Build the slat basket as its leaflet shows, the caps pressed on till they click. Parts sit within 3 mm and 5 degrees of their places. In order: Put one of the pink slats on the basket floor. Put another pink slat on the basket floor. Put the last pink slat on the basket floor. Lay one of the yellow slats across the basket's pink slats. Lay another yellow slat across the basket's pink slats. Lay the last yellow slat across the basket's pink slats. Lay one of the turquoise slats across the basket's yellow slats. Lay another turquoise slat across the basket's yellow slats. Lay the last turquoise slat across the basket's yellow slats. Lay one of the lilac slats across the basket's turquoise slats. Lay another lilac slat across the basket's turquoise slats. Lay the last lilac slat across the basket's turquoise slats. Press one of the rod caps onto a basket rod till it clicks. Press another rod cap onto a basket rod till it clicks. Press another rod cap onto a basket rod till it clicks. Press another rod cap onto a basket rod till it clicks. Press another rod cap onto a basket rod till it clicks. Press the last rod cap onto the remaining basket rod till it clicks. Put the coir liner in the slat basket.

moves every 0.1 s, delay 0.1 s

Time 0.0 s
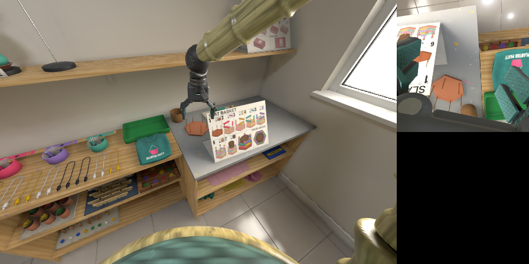C540 R498581378500600501400500498112e573465304 E499541

hold
E490503
E466511
E440520
E426525
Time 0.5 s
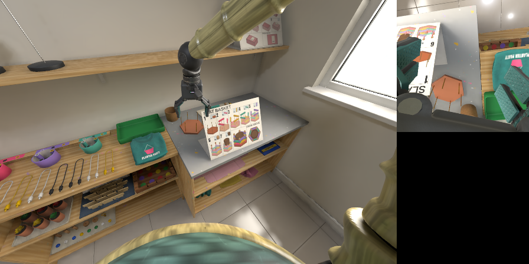C543 R481580378500600501401500487112e565464312 E493543

E436522
hold
hold
hold
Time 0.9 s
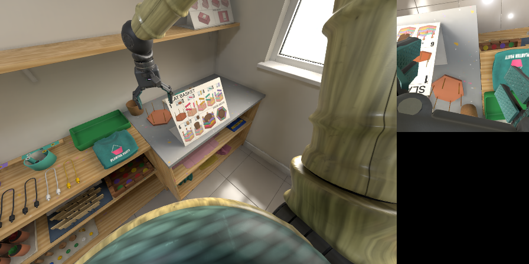C547 R450579371499600501406500466112e546463325 E480547

hold
hold
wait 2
B500500498
B500500492
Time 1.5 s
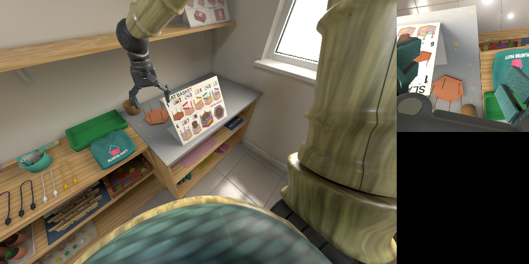C547 R449579371499600501406500466112e545463326 E480547

B500500482
B500500471
B500500461
R502500500 B500500452
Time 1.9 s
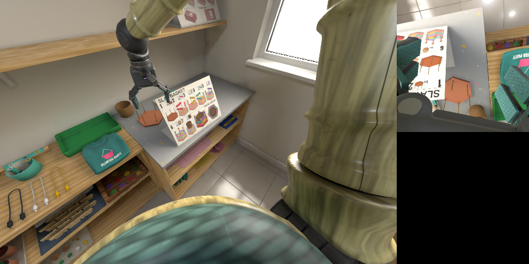C547 R450579371500600501406500466112e545463326 E480547

B500500444
B500500437
R501499500 B500500432
B500500427
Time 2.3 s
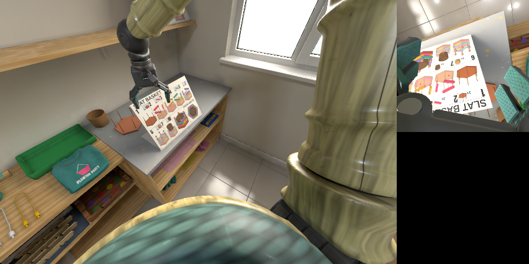C547 R450579371499600500406500466112e546463326 E480547

B500500422
B500500419
B500500420
B500500420
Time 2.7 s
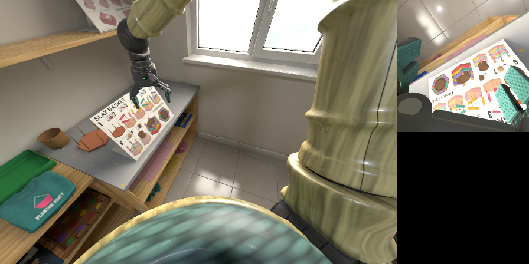C547 R450579371499600500406499466112e546463326 E480547

B500500422
B500500424
B500500429
B500500434
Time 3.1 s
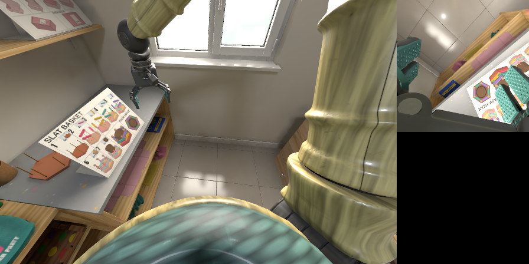C547 R450579371499600500406499466112e546463326 E480547

B500500441
B500500448
B500500458
R498500499 B500500467
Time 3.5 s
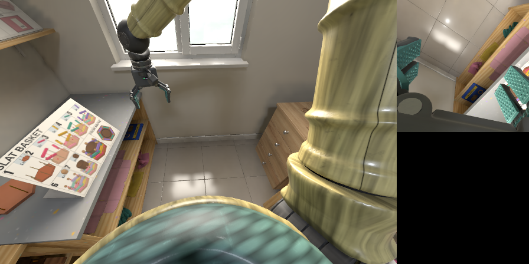C547 R450579371499600500406499466112e546463326 E480547

B500500477
B500500487
R498500500 B502500496
B507500500
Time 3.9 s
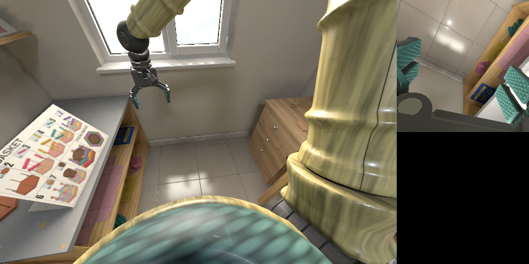C547 R449579371499600501406499466112e545463326 E480547

B515500500
B525500500
B534500500
B541500500
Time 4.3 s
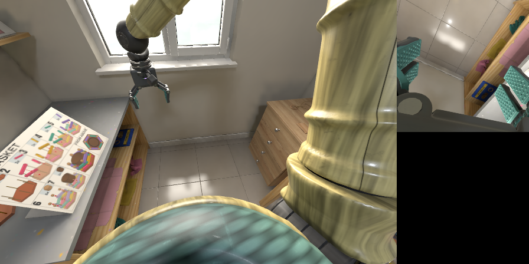C547 R449579371499600501406500466112e545463326 E480547

B548500500
B555500501
B561500501
B564500500
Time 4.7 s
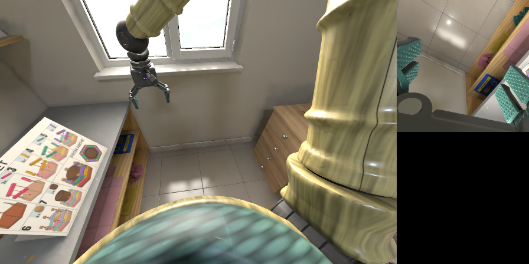C547 R449579371499600501406500466112e545463326 E480547

B567500500
B569500500
B570500500
B571500500
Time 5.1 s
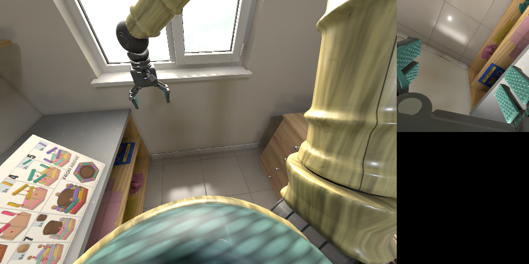C547 R449579371499600501406500466112e545463326 E480547

B568500500
B565500500
B560500500
B556500500
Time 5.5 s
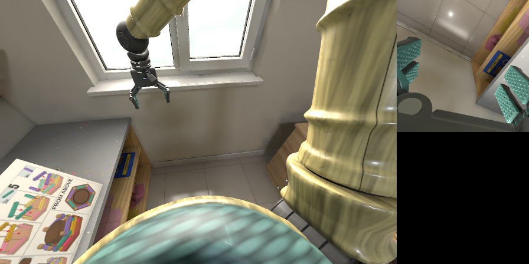C547 R449579371499600500406500466112e545463326 E480547

B549500500
B542500500
B535500500
B527500500
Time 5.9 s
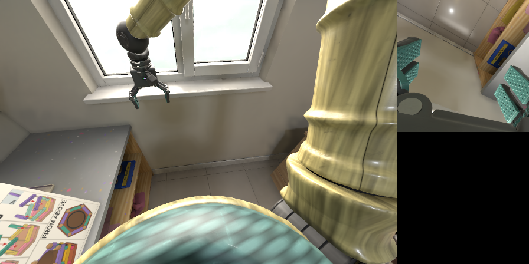C547 R449579371499600500406500466112e545463325 E480547

B518500500
B508500500
B502500502
B500500508
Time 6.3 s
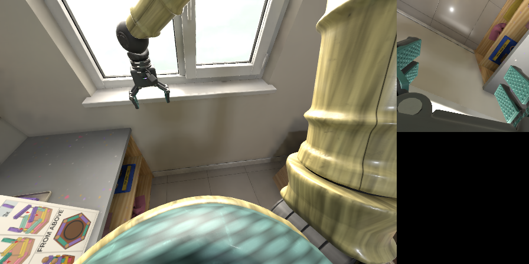C547 R449579371499600500406500466112e545463326 E480547

B499500515
B499500522
R499500499 B500500529
B500500536
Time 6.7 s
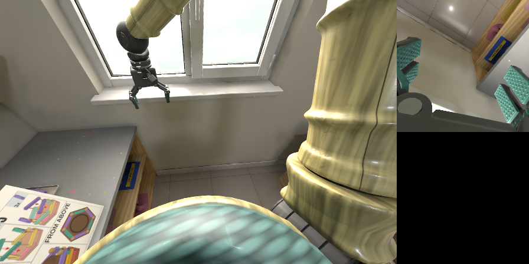C547 R449579371499600500406499466112e545463326 E480547

B500500542
R499500500 B500500548
B500500554
R499500499 B500500559
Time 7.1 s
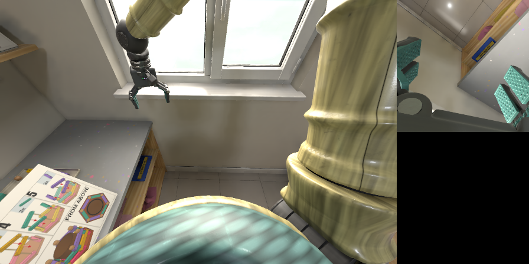C547 R449579371499600500406500466112e545463326 E480547

R499500499 B500500565
B500500569
B500500573
B500500577
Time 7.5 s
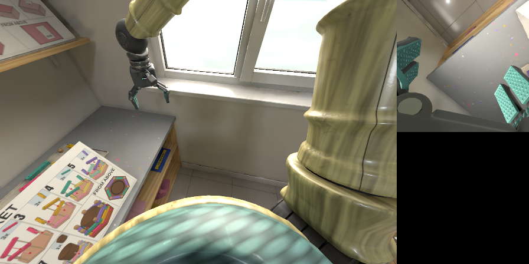C547 R449579371499600500406500466112e545463325 E480547

R499500499 B500500579
B500500581
B500500584
B500500584
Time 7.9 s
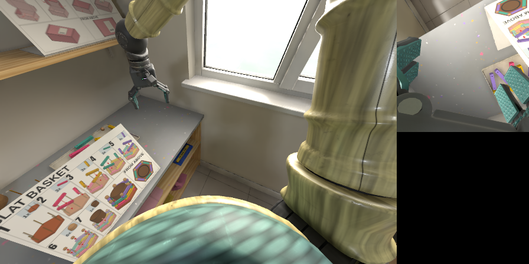C547 R449579371499600500406500466112e545463325 E480547

B500500585
B500500585
B500500584
B500500583
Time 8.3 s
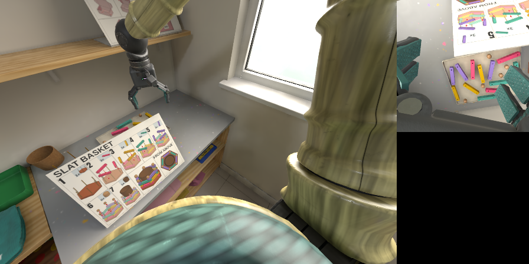C547 R449579371500600500406500466112e545463325 E480547

R500499500 B500500582
B500500578
B500500575
B500500572
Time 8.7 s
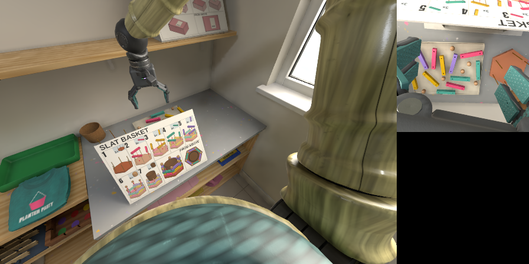C547 R449579371500600500406500466112e545463325 E480547

B500500568
B500500563
B500500558
B500500553
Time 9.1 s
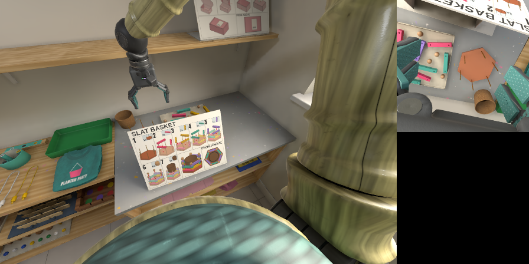C547 R449579371500600500406500466112e545463325 E480547

R501500500 B500500548
B500500541
B500500534
B500500528
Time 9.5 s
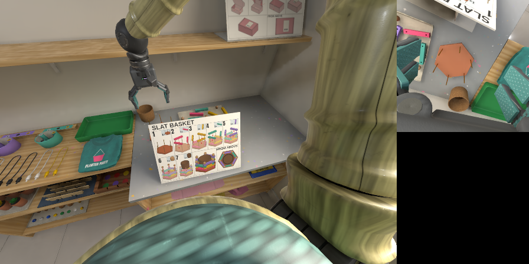C547 R449579371500600501406500466112e545463325 E480547

R501499500 B500500521
B500500514
R501500500
hold
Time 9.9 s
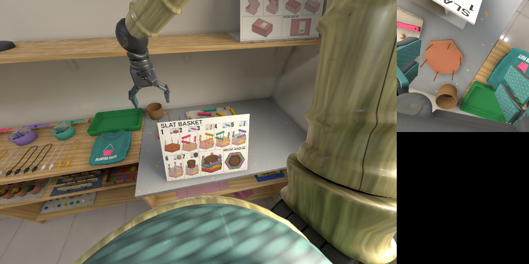C547 R449579371500600501406500466112e545463325 E480547

R501500500
hold
hold
hold
Re507505508
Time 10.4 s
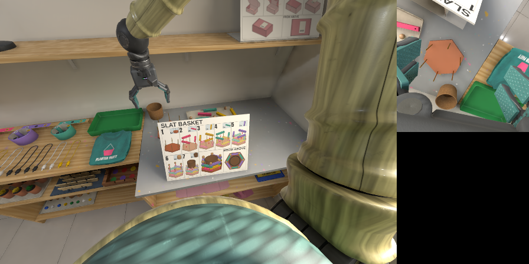C547 R450579371499600501406500466112e545463326 E480547

Re516513520
Re521518527
Re521521528
Re520523528
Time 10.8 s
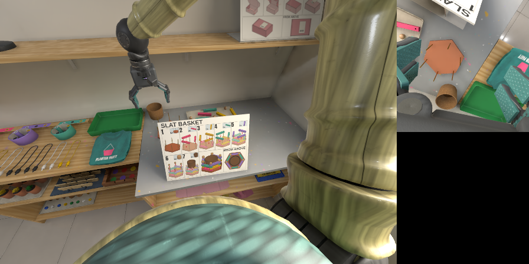C547 R450579371499600501406500466112e553470335 E480547

R499500499e519524528
Re518525528
Re518527528
Re516529527
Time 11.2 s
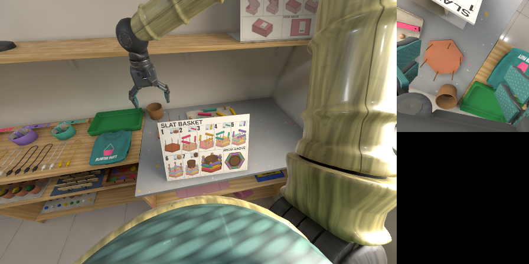C547 R449579371499600501406500466112e561481347 E480547

Re514530526
Re513531525
Re512531524
Re510532524
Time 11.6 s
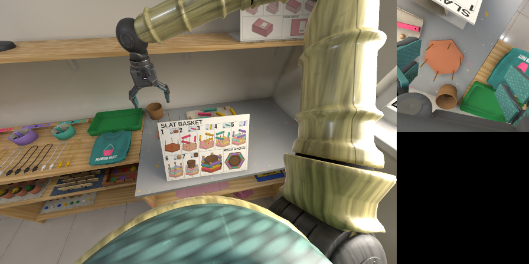C547 R450579371499600500406500466112e567493358 E480547

Re508533523
Re507534522
Re506535521
R499500500e504535520
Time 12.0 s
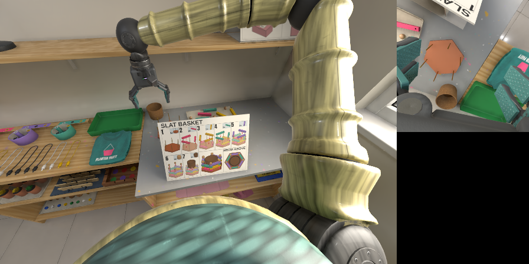C547 R450579371499600500406500466112e570508367 E480547

Re502536519
Re501531515
hold
hold
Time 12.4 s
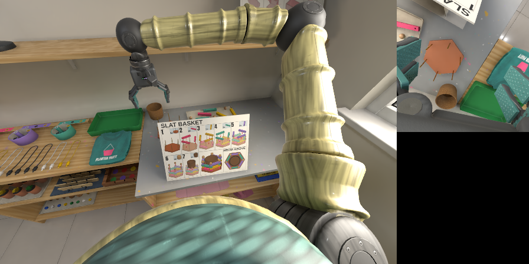C547 R449579371499600500406499466112e570520373 E480547

hold
hold
hold
R507504504500492500460e507507502
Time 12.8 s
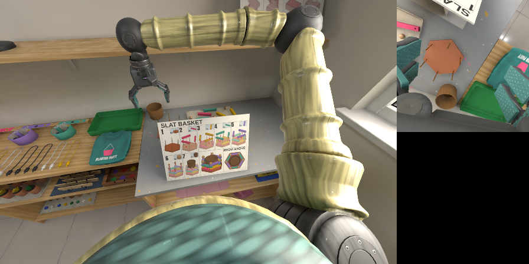C547 R449579371499600500406499466112e570519373 E480547

R515509508501483500460e515515504
R523514513500480500460e522518503
R527518515500480500460e526520502
R529521516500480500460e529522501
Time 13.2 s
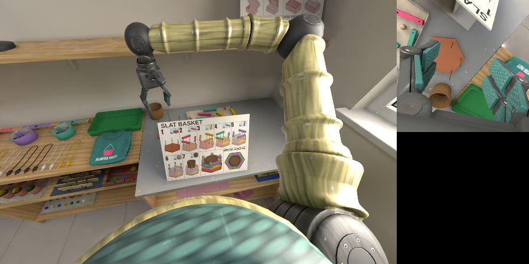C547 R457583375499600500417500445065e579527374 E480547

R529522516500481500470e529522500
R529524516500481499500e528522499
R528525516500480499500e526521498
R526527515500480500500e525520497
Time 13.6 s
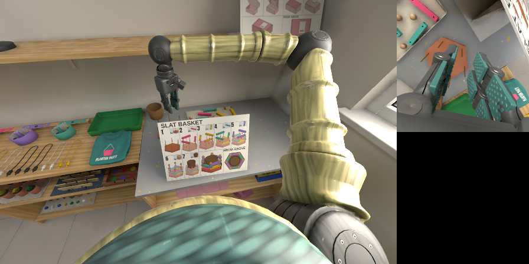C547 R469593383499600500436500423027e591536374 E480547

R525528514500480500500e524521497
R525529513500481500500e521522497
R524530513500481500500e521521496
R523532513500480499500e520520496
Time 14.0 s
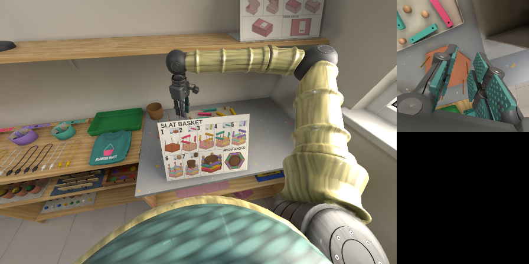C547 R480606389499600500462499408027e602546373 E480547

R521532512500480499500e518518496
R520533511500481500500e516520496
R519534510501481500500
R519535510501480500500
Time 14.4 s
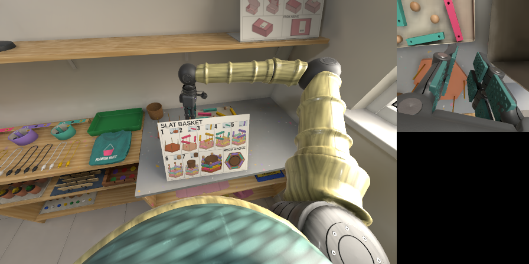C547 R490620394500600499490499400027e609554371 E480547

R517535510500480500500
R515532509500481500500e512517496
R514529507500481500500e509518497
R511522506500480500500
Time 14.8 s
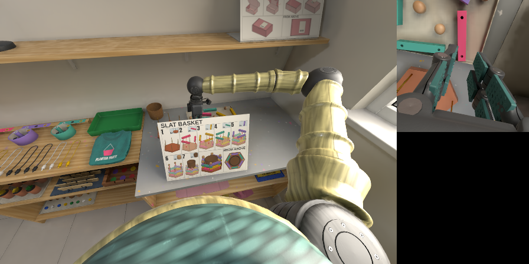C547 R497635399500600500520500402027e613561369 E480547

R507515504500482500500
R503508501501489500500
hold
R499500499500499499500
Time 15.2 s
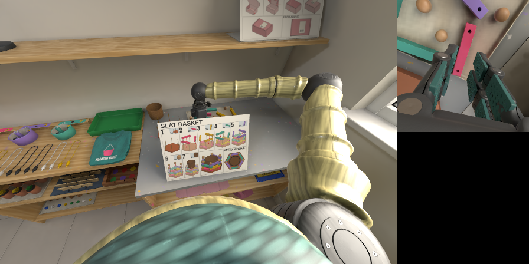C547 R500641400500600500540500408027e615563369 E480547

R499499500
R499500500500500500500
hold
R500502499
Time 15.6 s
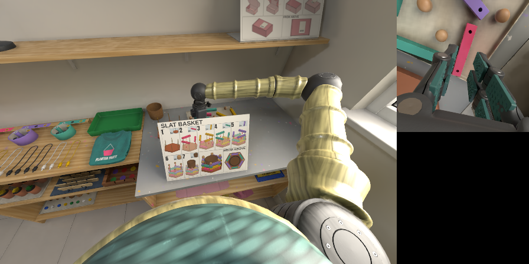C547 R500641400500600500540500409027e614563369 E480547

R501514500
R501528500500501500500e498514502
R501533501e499516502
R500529500e498513502
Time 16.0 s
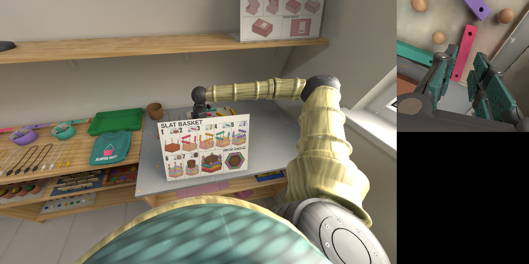C547 R500649400500600500540500408027e614567370 E480547

R499517500
R500506499
hold
hold
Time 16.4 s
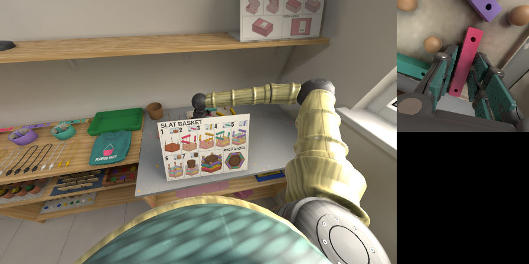C547 R500655400500600500540500408027e613568370 E480547

R499500500500500500473
hold
hold
hold
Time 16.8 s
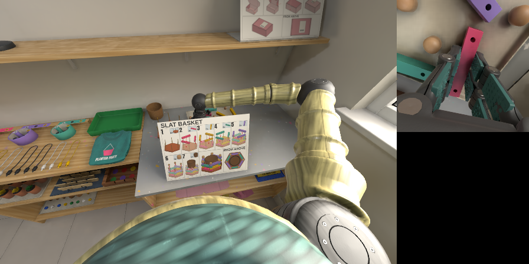C547 R500655400500600500540500408017e613568370 E480547

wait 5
R499499499
hold
hold
hold
R500485500
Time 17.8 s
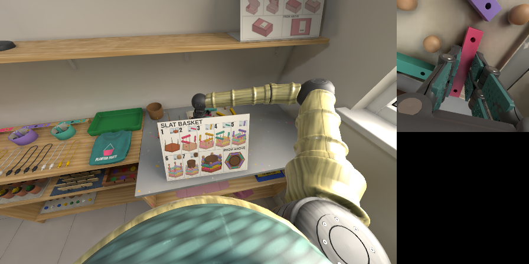C547 R500655400500600500540500408017e613568370 E480547

R500469500500501500500
R500455499500506500500e504482496
R498448499500511500500e504482496
R492447499500513500500e498481499
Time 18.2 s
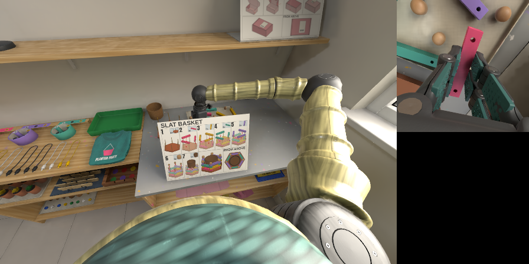C547 R500638400499600500532501405017e615561368 E480547

R483452498500514499500e487480505
R467469495500514499500e472484513
R452485493500514500500e459487519
R445497492500515500500e453492521
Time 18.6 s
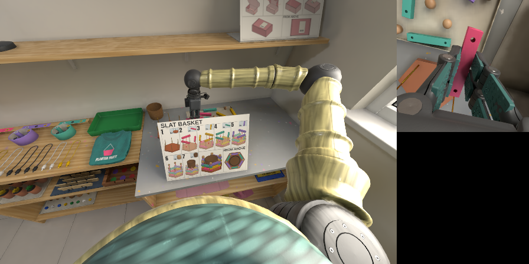C547 R487624398500600500511500401017e604554373 E480547

R445500492500515500500e450495520
R445503491500514500500e449497518
R445503491500514500500e448497516
R447502492500515501500e450498513
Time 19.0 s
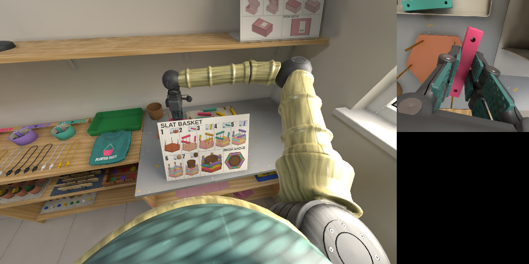C547 R463624395501600500489500401017e582553381 E480547

R450502492501515501500e453499510
R461502494501514501500
R472501496501513501500
R486499498500508501500
